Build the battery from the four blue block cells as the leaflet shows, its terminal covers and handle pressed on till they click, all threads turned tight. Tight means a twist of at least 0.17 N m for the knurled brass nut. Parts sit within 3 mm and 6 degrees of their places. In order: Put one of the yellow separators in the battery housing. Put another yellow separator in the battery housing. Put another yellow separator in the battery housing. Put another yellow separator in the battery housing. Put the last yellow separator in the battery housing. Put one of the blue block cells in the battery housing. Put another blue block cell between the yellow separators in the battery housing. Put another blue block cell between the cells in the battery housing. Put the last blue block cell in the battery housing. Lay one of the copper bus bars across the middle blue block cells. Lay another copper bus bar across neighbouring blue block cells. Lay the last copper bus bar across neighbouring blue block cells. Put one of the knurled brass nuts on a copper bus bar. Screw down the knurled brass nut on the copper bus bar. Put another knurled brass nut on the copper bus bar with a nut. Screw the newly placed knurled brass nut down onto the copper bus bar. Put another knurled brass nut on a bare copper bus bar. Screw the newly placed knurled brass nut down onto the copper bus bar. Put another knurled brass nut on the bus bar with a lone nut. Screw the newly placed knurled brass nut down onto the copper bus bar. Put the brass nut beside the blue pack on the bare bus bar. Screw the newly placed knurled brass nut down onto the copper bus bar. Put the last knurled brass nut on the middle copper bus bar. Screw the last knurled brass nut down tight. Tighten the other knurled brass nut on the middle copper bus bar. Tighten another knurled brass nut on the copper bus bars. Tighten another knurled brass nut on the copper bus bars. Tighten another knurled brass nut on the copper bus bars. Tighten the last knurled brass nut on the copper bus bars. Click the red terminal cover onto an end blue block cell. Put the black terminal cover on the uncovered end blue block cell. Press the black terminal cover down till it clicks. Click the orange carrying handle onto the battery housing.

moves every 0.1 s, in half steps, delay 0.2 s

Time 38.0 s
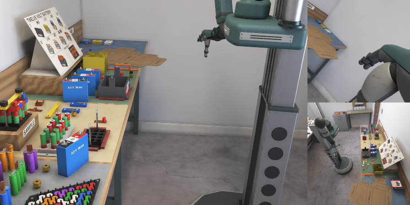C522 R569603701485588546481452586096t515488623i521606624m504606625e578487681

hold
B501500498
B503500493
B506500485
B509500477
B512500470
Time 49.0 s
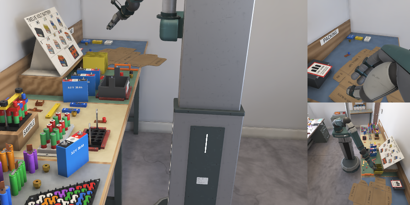C522 R441591758434575506508499600014t515532625i521561626m504561626e513493675

R478498488499498501500
R486498492
hold
hold
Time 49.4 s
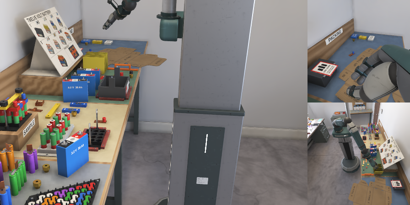C522 R436591756433574504507500600014t515532625i521561626m504561626e511494674

R500500500
hold
R500508500e500508500
R500522500e500522500
R500536500e500536500
R500548500e499546501
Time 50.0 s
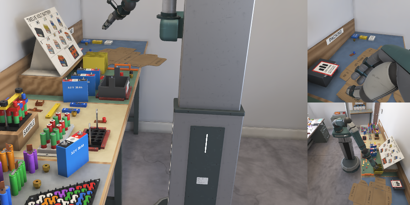C522 R435591756433574504507500600014t515532625i521561626m504561626e511495674

R500550500e499548501
R500548500e499548501
R500542500e500544500
R501544499e500544500
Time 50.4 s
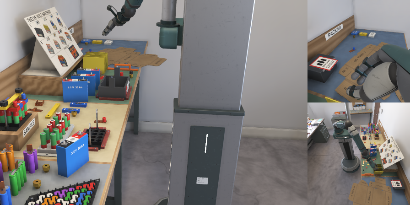C522 R435601756433574504507501600014t515532625i521561626m504561626e511504674

R501544499e500544500
R500542500e500542500
R500538500e500538500
R500536500e500538500
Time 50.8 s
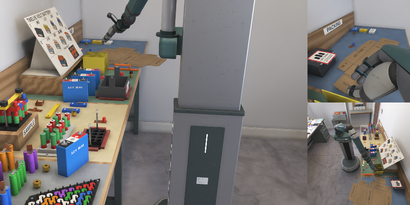C522 R435611756433574504507500600014t515532625i521561626m504561626e511514674

R500534500e501536499
R500524500e503528497
hold
hold
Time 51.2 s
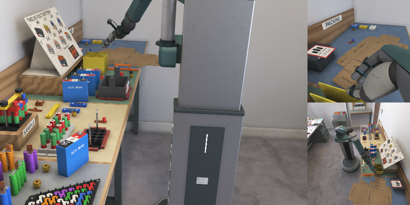C522 R435618756433574504507500600014t515532625i521561626m504561626e511522674

hold
hold
hold
R494520503501498499500
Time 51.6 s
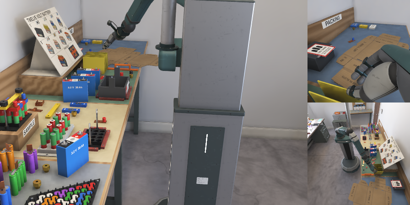C522 R435619756433574504507500600014t515532625i521561626m504561626e511523673

R489540506
R490546507
R496540504
R499534501
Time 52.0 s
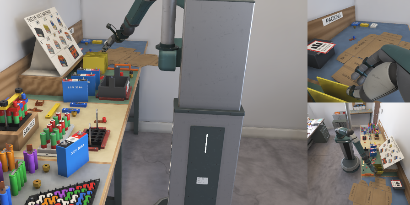C522 R434625757434575504506500600014t515532625i521561626m504561626e510527674

R500528500
R500516500
hold
hold
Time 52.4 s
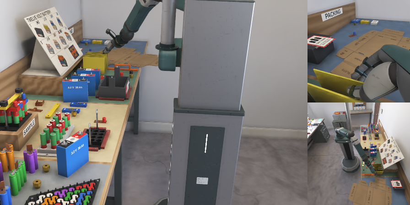C522 R433631757434575504506500600013t515533624i521561626m504561626e509534676

Rt499505500i500494500m500494500
hold
Rt500505500i500493500m500494500
R501500501t500505500i500493500m500494500
Rt500505500
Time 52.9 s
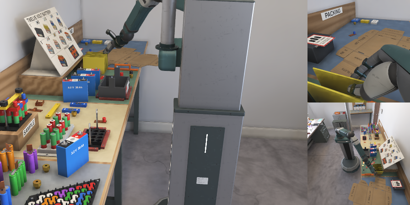C522 R433632757434575504506500600007t515536625i521558626m504558626e509534676

Rt501506498i499495498m500498498
Rt502514494i499492496m500497497
Rt502519491i499489494m500495496
hold
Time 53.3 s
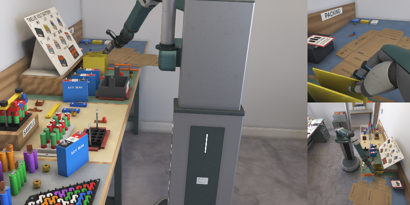C522 R433631757434575504506500600000t515538625i521553626m504553626e509534676

R500496500t502518493i499487495m501493497
R500482500
R500466500
R501448499
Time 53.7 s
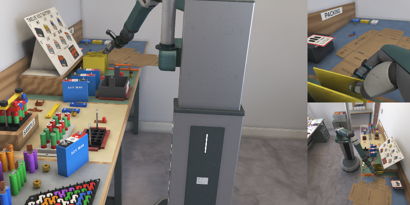C522 R433632757434575504506500600000t515540624i522553625m504553625e509534676

R500432497
R500412497
R504400493
R522408468
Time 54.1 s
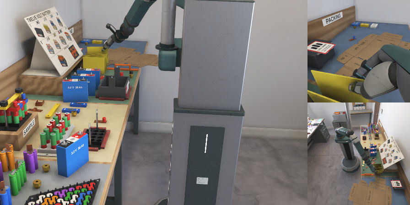C522 R433624757434575504506500600000t515540624i522552626m505553625e510526674

R542428440499500499500
R558460417
R566486406497500500500
R569500400
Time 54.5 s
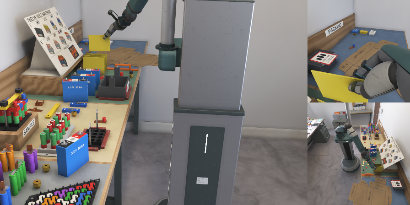C522 R438603751434575504506500600000t515540624i522552626m505553625e515508668

R569502400
R570504401
R570502404496500499500
R562502416
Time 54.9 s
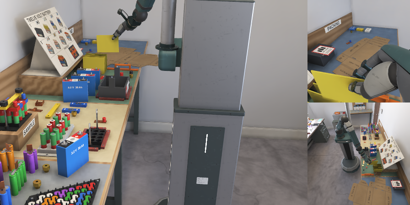C522 R453601731433575503506501600000t515540624i522552626m505553625e522494659

R553502429
R538502448
R526502464
R512502478
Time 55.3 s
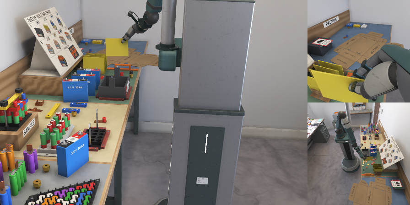C522 R466601714434575502506502600000t515540624i522552626m505553625e527486652

hold
hold
hold
R501500523500504503500
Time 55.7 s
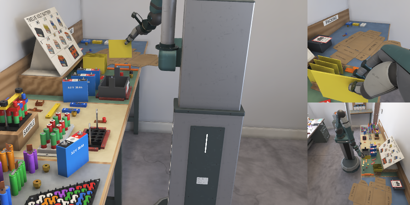C522 R470602709434575502506503600000t515540624i522552626m505553625e528484650

R503502547502508504500
R505504556502510504500
R506502552502508504500
R507500534503506503500
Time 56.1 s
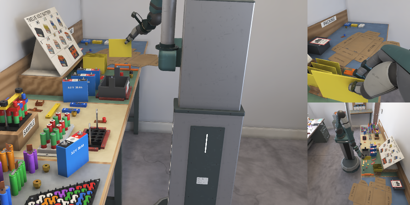C522 R470602714433574504509502600000t515540624i522552626m505553625e528485652

hold
hold
hold
hold
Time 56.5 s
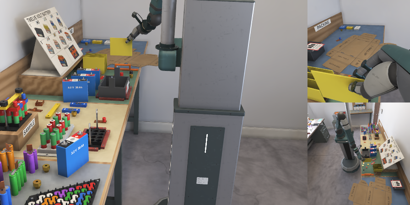C522 R470602721432573508513501599000t515540624i522552626m505553625e528487656

B494500500
B484500500
B473500500
B462500499
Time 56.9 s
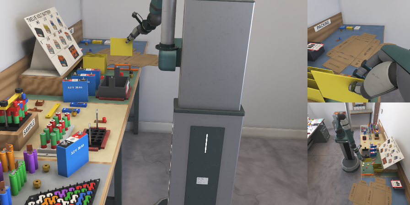C522 R471603721432573508513501599000t515540624i522552626m505553625e528487655

B453500499
B444500499
B438500499
B434500499
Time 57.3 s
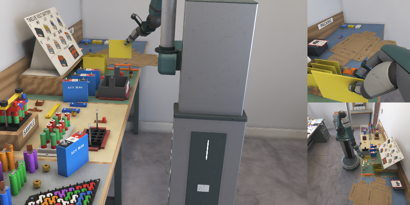C522 R470602709432573508513501599000t515540624i522552626m505553625e527487640

B432500499
B431500499
B433500499
B436500499
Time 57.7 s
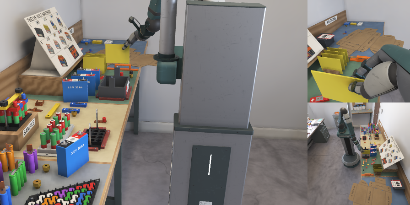C522 R468602679432573508513501599000t515540624i522552626m505553625e526487613

B441500499
B449500499
B458500499
Rt503519493m500494497 B467500499
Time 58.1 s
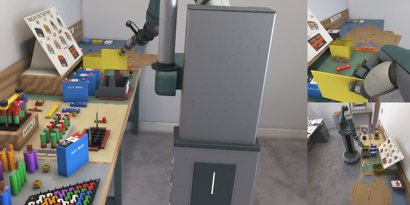C522 R467602652432573508513501599000t515540624i522552626m505553625e524487586

B478500499
B490500500
hold
hold
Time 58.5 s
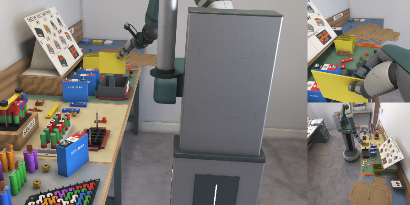C522 R466602637432573509514501599000t515540624i522552626m504553625e523487572

hold
hold
hold
hold
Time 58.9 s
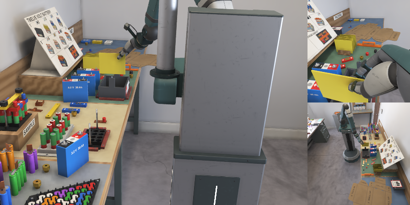C522 R466602637432573509514501599000t515540624i522552626m504553625e523487571

hold
hold
R501516501
R500534506503500500500
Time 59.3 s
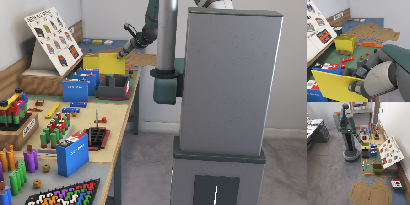C522 R466602637432573509514501599000t515540624i522552626m504553625e523487571

R499552507506498500500
R499558507506498500500
R500550506
R502536504503500500500
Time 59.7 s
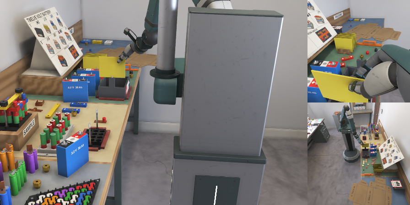C522 R466609638432573509513499599000t516540624i522552626m504553625e521492575

R501518501
hold
hold
hold
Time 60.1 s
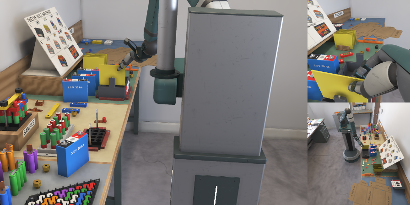C522 R466617639432573511512497599000t516540624i522552626m504553625e517499580

hold
R500504497
R501508493
R500514494
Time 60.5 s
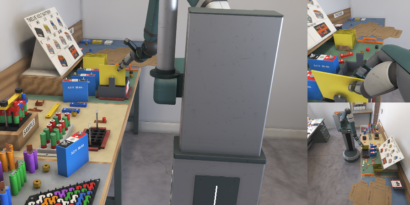C522 R466617639432573511512497599000t516540624i522552626m504553625e517499580

R500514497500500500500
R499510499
hold
hold
